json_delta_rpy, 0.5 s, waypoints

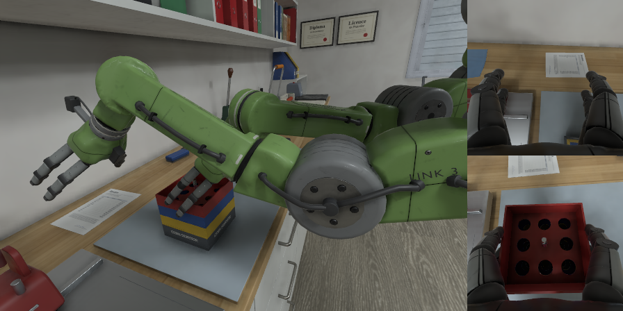R 532 222 117, 63 18 -76, 28 -96 0, 126, tips 18 -72 146, 18 70 148, -18 75 143, -18 -76 142. L 655 407 209, 72 26 -64, 34 -94 0, 126, tips 18 74 147, 18 -74 147, -18 -74 147, -18 74 147. Base. Camera 123 484 389, 66 -65 -37, -72 -69 -7

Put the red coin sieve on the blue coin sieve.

{"right": {"position": {"x": -0.2, "y": 0.0, "z": -1.5}, "rotation": {"roll": 0.0, "pitch": -0.1, "yaw": 0.0}, "thumb": {"thumb_x": -0.2, "thumb_y": -10.3, "thumb_z": -3.7}, "index": {"index_x": 0.0, "index_y": 11.7, "index_z": -5.8}, "middle": {"middle_x": 0.0, "middle_y": 9.4, "middle_z": -1.4}, "ring": {"ring_x": 0.0, "ring_y": -9.5, "ring_z": -1.7}}, "left": {"position": {"x": 0.3, "y": 0.2, "z": -0.2}}, "base": {"forward": 0.1, "left": -0.2, "turn_left": 0.0}}
